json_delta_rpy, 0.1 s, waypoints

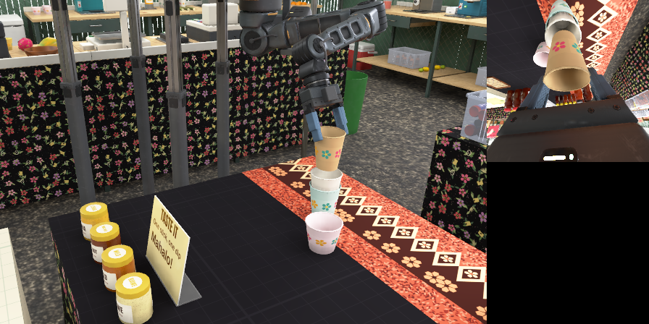R 624 -520 248, 36 -35 -87, 70 72 0, 75. Camera 697 -1639 658, -24 88 -41, 96 27 1

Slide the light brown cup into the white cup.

{"arm": {"position": {"x": 0.6, "y": -2.2, "z": -36.4}, "grip": 0.79}}
